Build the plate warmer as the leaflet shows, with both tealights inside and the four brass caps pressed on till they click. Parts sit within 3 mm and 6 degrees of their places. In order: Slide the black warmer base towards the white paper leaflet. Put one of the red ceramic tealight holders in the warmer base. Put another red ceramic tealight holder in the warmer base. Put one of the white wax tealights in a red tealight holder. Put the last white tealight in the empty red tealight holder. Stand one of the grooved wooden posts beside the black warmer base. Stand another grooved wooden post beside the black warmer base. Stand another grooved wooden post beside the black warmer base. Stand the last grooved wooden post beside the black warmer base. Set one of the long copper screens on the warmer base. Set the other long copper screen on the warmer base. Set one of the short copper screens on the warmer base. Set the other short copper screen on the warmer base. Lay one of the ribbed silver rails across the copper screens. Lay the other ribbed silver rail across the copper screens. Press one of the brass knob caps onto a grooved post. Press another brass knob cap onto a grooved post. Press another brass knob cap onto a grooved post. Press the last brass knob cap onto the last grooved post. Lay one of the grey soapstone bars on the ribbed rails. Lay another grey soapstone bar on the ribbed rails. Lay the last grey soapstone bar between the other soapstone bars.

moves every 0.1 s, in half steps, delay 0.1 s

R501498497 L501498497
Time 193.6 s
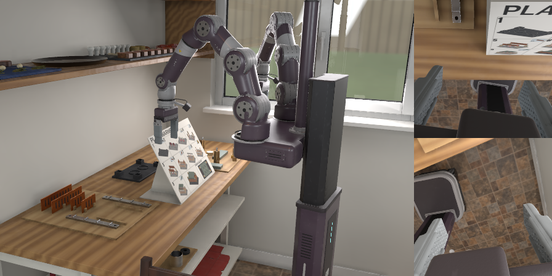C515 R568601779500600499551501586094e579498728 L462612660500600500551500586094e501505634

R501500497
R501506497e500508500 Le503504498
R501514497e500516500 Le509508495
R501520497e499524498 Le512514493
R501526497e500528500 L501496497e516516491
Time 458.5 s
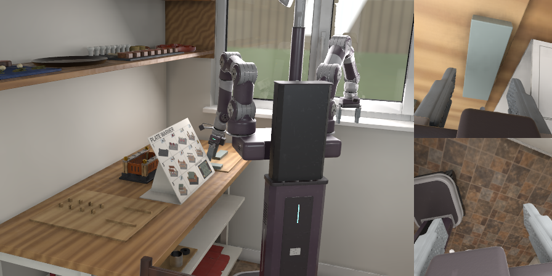C515 R686624802499600499599501517094e654522760 L506665772474596508469500405064e526543751

L509538496495500487500
L505532496
L501524497501500497500
L499512498
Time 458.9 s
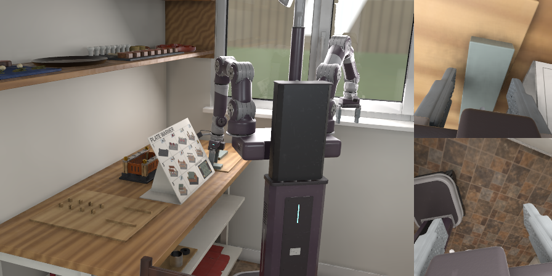C515 R686624802499600499599501517094e654522760 L509673772486599503469499405064e522549757

hold
L499498498500500500500
hold
hold
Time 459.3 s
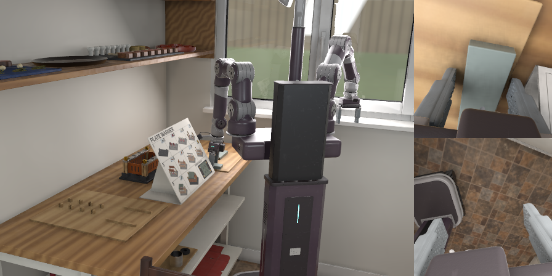C515 R686624802499600499599501517094e654522760 L509675772486599504470500405064e522550756

L499498498500500500473
hold
hold
hold
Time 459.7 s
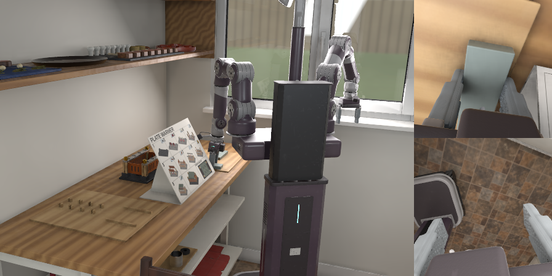C515 R686624802499600499599501517094e654522760 L509675771487599504470499405045e522550757

hold
hold
L498480501
L498456501
L500428500
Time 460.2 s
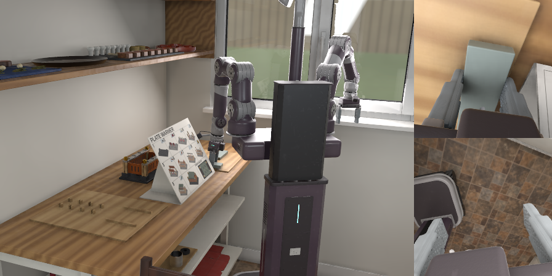C515 R686624802499600499599501517094e654522760 L509672772487599504470500405046e522549756

L500410500
L499410498
L497422499
L496430501500500500500
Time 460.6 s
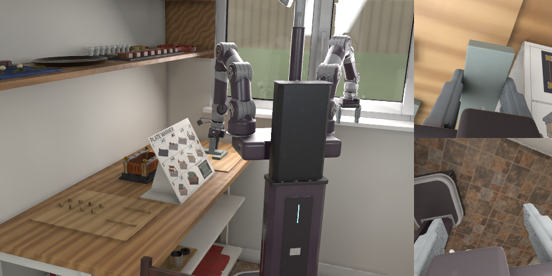C515 R686624802499600499599501517094e654522760 L509657772487599504470500405046e522532756

L496436501501500502500
L496440500
L497438499501500502500
L499430496
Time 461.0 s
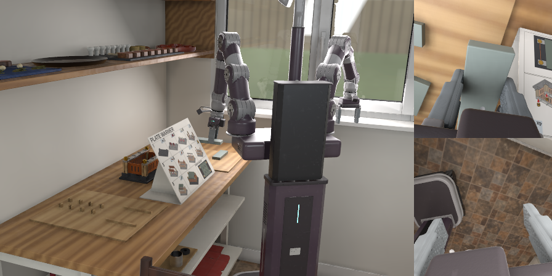C515 R686624802499600499599501517094e654522760 L509642772486599504470500405046e525520750

L497412499
L498398501e542470398
Re501496502 L500390500e544480397
L499394498e539488410
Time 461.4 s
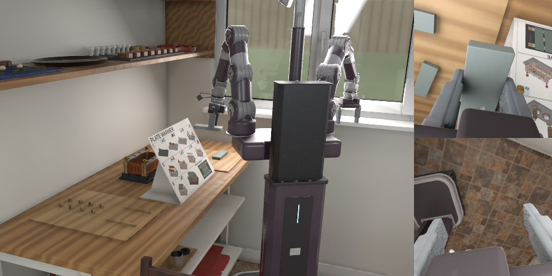C515 R686624802499600499599501517094e654522760 L509623772487599504470500405046e532513732

L499400498
L498414501
L496436501
L498462501
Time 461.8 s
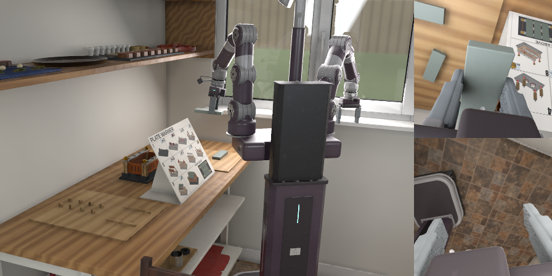C515 R686624802499600499599501517094e654521760 L509604771487599504470500405046e539511716

L498482501
hold
hold
L499498496501500502500
hold
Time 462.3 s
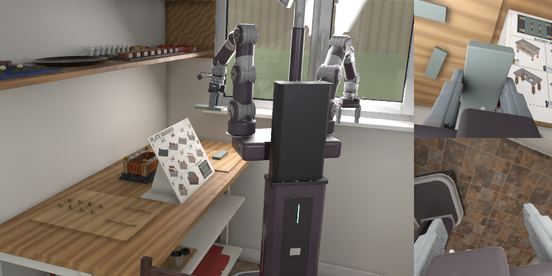C515 R686624802499600499599501517094e654521760 L509601772487599504470500405046e540511714

L499496498
L499496498499500498500
L501498497499500492500
L502498495500500483500
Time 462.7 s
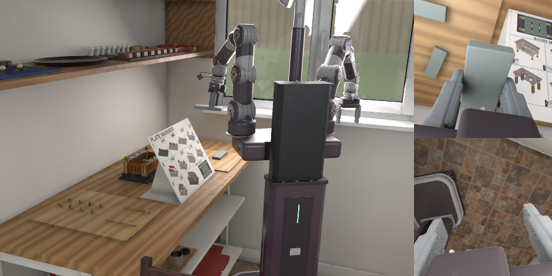C515 R686624802499600499599501517094e654521760 L509601771487599504470500405046e540511713

L502496495502500482500
L499496498
L499498498499500498500
hold
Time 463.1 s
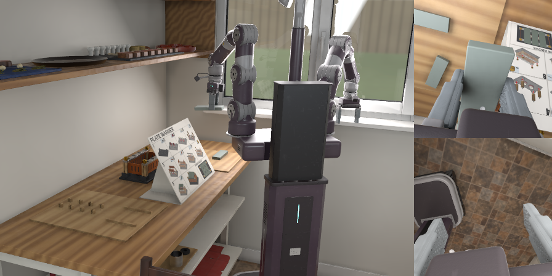C515 R686624802499600499599501517094e654521760 L510601771497600505469504405046e539511715

hold
B499501500
B492505500
B480513499
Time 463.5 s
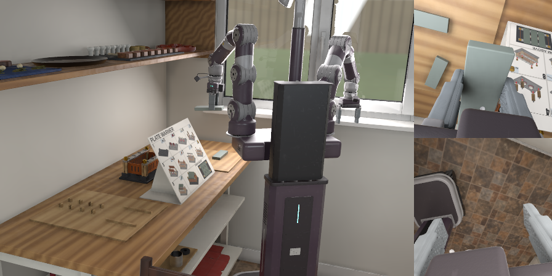C515 R686624802499600499599501517094e654521760 L510601771498600504469503405046e539511715

B469520499
B465523499
L494496490 B470519500
B483511500
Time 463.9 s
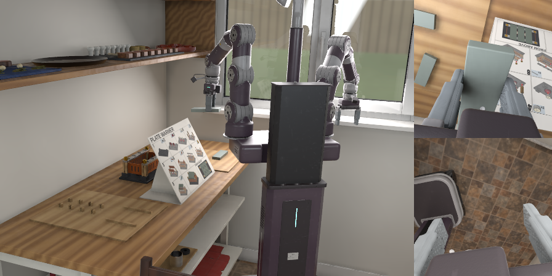C515 R682624792499600499599501516094e649521748 L506601762497600504469503405046e534511703

hold
hold
hold
hold
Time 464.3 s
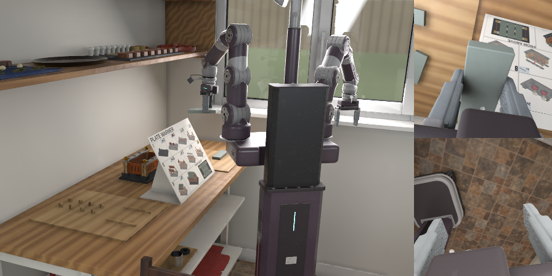C515 R679624785499600499599501516094e647521744 L503601755498600504469503405046e532511699

hold
L496496491502500499500
hold
hold
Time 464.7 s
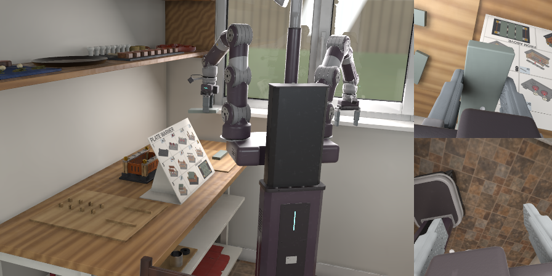C515 R679623785499600500599501516094e647521744 L503601754498600504469503405046e532511698

L501498502
hold
B498501500
B489505500
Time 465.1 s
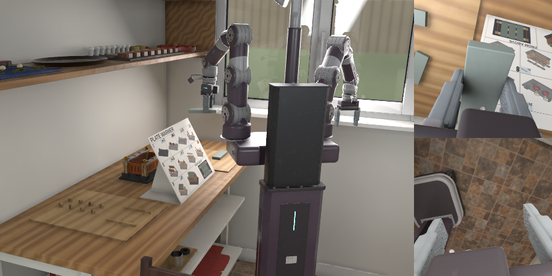C515 R679624785499600499599501516094e647521744 L503601755498600504469503405046e532511698

B475511501
B465516501
B464517501
B473513501
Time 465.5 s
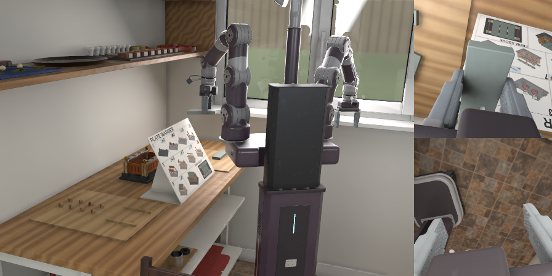C515 R677624777499600499599501517094e644521734 L501601746498600504469503405046e530511689

B487506501
hold
hold
hold
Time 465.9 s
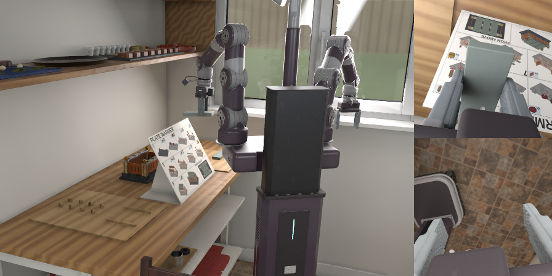C515 R674623767500600500599500517094e642521727 L497601736498600505470504405046e527511682

hold
hold
hold
hold
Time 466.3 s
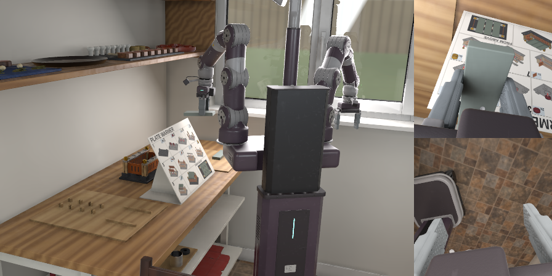C515 R674624769499600499599501517094e642521727 L498601738498600504470503405046e528511681

L501498502
hold
hold
B499500494
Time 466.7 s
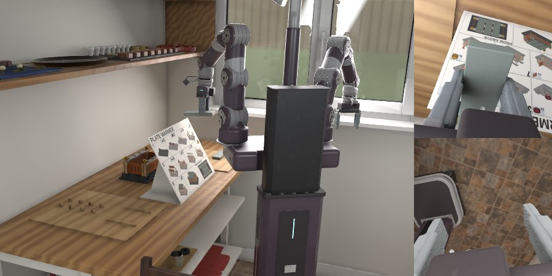C515 R674624769499600499599501517094e642521727 L498601738498600504470503405046e528511681

B495500480
B491501463
B487502448
B486502439
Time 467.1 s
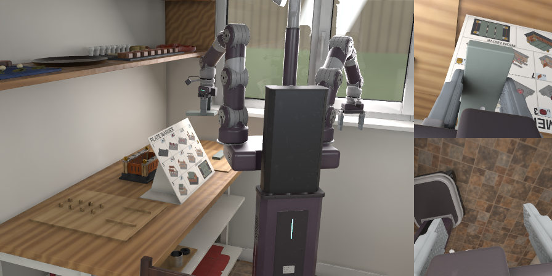C515 R679624762499600499599501511094e645521722 L502601741498600504464503407046e528511682

B485501439
B487501446
B491501460
B495501478
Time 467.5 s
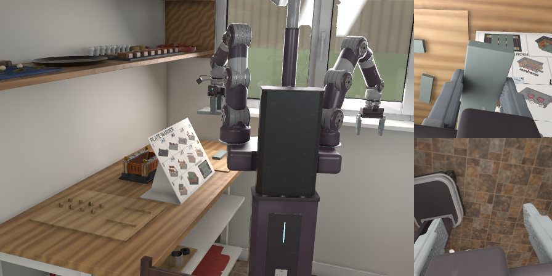C515 R693624737499600500600501495094e652521704 L514601745499600505449503414046e530511684

hold
hold
hold
hold
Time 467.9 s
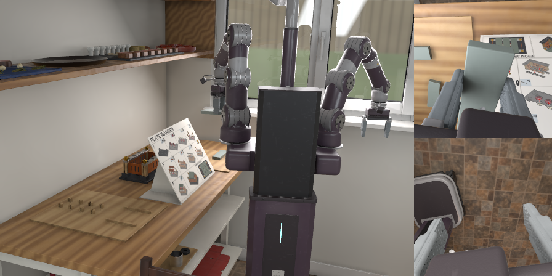C515 R695624731499600500600501491094e653521699 L517601747499600505446503416046e531511685

hold
hold
hold
hold
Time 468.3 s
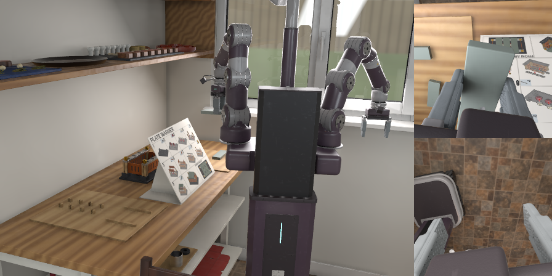C515 R695624731499600500600501491094e653521699 L517601747499600505446503416046e531511685

B506498499
B519495499
B533492498
B539490497
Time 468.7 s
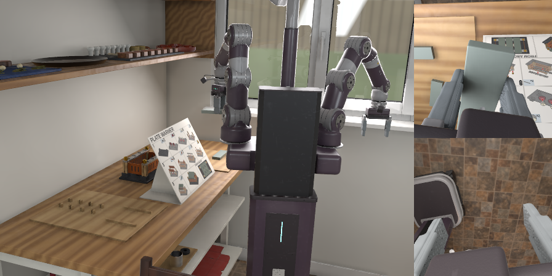C515 R696623734499600500600501491094e655521702 L518600750499600506446504416046e532511688

B536491497
B523494498
hold
hold
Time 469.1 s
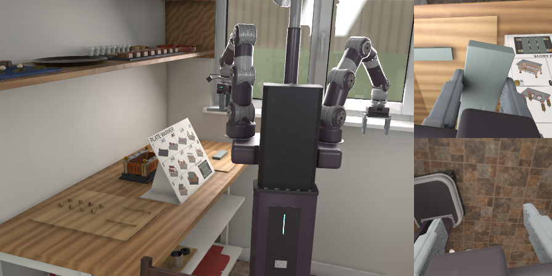C515 R702625749499600499599501490094e660521715 L524601766499600504445502416046e537511702

hold
hold
hold
hold
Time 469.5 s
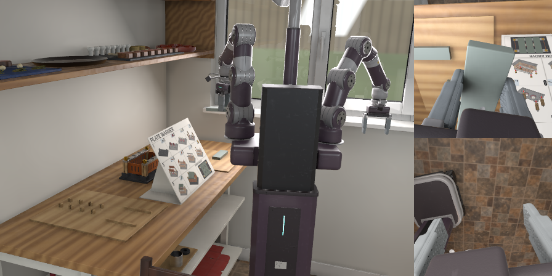C515 R701623746499600500599501490094e660521715 L523601763499600505445504416046e537511702

hold
hold
hold
hold
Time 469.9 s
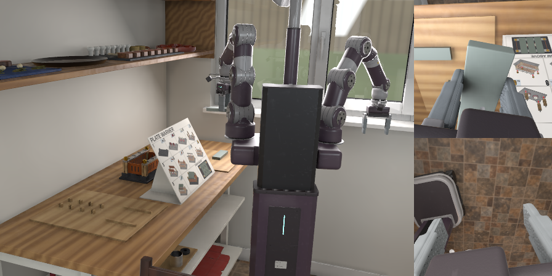C515 R701624747499600500599501490094e660521715 L523601764499600505445503416046e537511702

B499500501
B494503510
B484509527
B473515545
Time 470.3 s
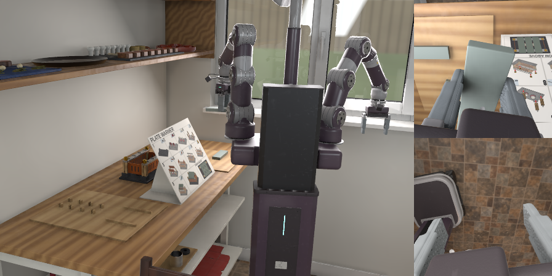C515 R700624748499600499600501492094e659521715 L522601762499600504447503415046e536511701

B465518557
B461520562
B463519560
B469516551
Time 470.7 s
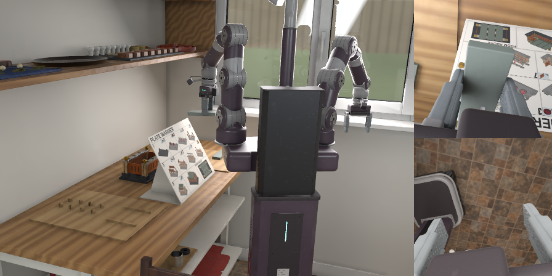C515 R681623751499600500600501506094e645521713 L502601739499600505459504409046e526511680

B479511535
B491505516
hold
hold
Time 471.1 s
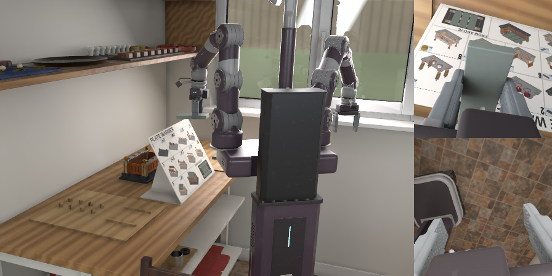C515 R667623752499600500599501517094e636521711 L491601721498600505469504405046e521511666

hold
hold
hold
hold
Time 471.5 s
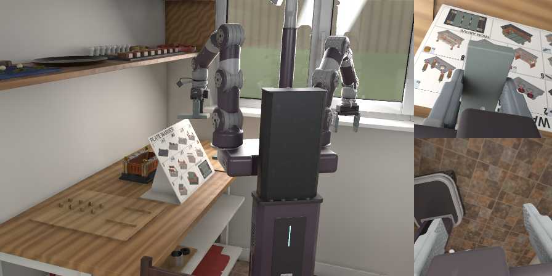C515 R668624753499600499599501517094e636521712 L492601723498600504469503405046e521511666

hold
hold
B498501495
B493506482
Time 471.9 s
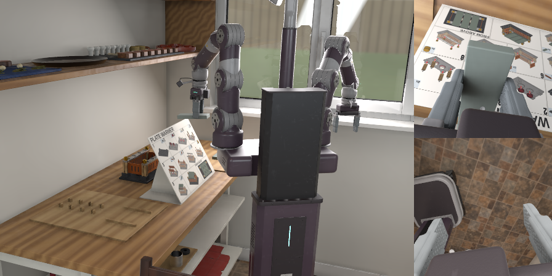C515 R668624753499600499599501517094e636521711 L492601722498600504469503405046e521511666

B486512464
B481517448
B477519439
B477520438
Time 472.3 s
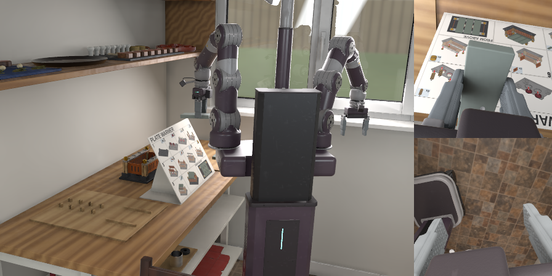C515 R674624734499600499600501505094e637521699 L495601724498600504459503409046e518511665

B479518445
B484513458
B491507476
hold
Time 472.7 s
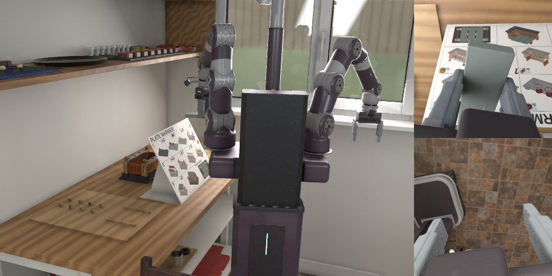C515 R677623709499600500600501491094e636521679 L499601725499600505446504416046e514511663

hold
hold
hold
hold
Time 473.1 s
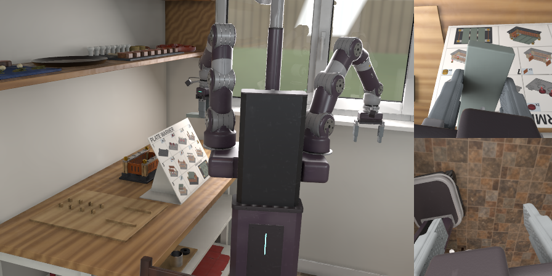C515 R678624709499600499600501490094e636521677 L500601726499600504445503416046e513511664

hold
hold
hold
B498500500
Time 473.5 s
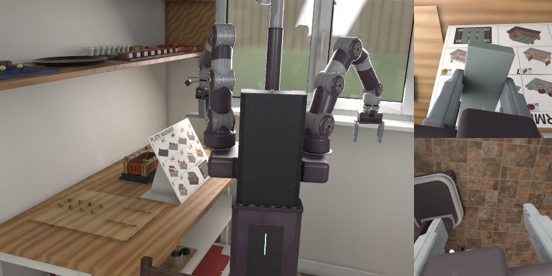C515 R678624709499600500600501490094e636521677 L500601725499600505445503416046e513511663

B489503500
B475507501
B464511501
B462512501
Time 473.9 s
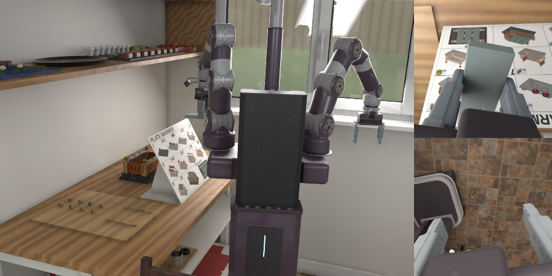C515 R676624704499600499600501490094e634521673 L498601720499600504446503416046e512511659

B470509500
B485504500
hold
hold
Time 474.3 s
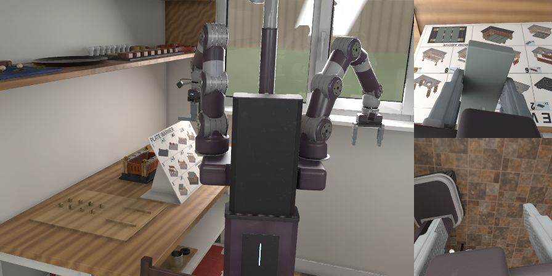C515 R670623691499600500600501490094e630521661 L492600707499600506446504416046e507511647

hold
hold
hold
hold
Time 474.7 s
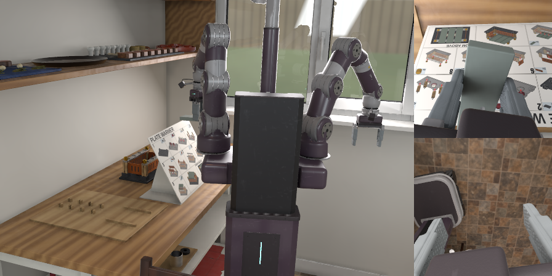C515 R672624693499600499600501490094e630521661 L493601709499600505446503416046e507511647

hold
hold
B504499496
B514495484
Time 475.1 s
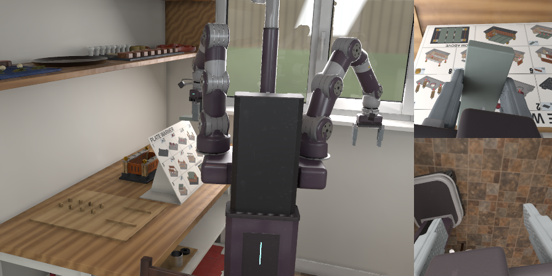C515 R671624693499600499600501490094e630521661 L493601710499600505446503416046e507511647

B529489468
B542484454
B551480446
B553479443
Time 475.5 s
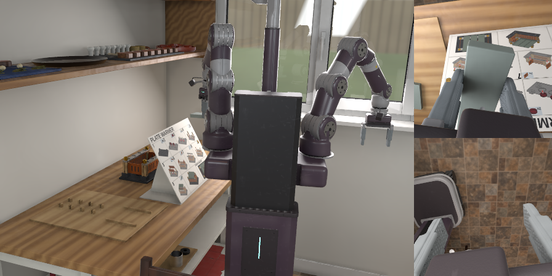C515 R680623692499600500598501482094e637521665 L504601723500600505439504421046e514511661

B550480446
B540484455
B528490469
B513496486
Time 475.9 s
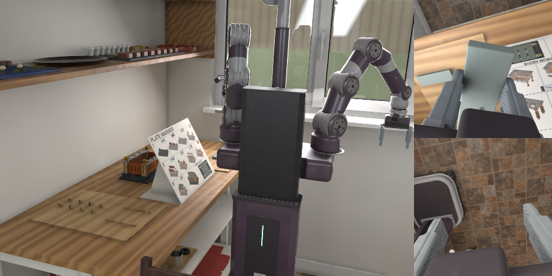C515 R702624692499600500594501466094e652521671 L533601752500600504427503432046e529511685

hold
hold
hold
hold
